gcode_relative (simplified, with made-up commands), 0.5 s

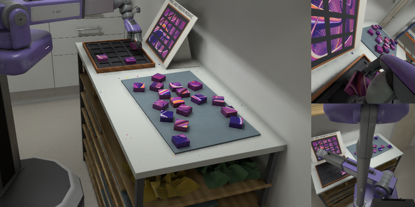R 469 501 76, 2 0 -100, 70 -72 1, 45, tips 15 18 122, 23 79 124, 6 77 123, -8 29 64, -17 31 56. Base. Camera 916 -1380 827, -15 85 -50, 98 20 5

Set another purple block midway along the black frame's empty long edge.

G91 G1 X-9.1 Y17.8 Z-11.8 A0.3 B-0.2 C-7.2 S30.1
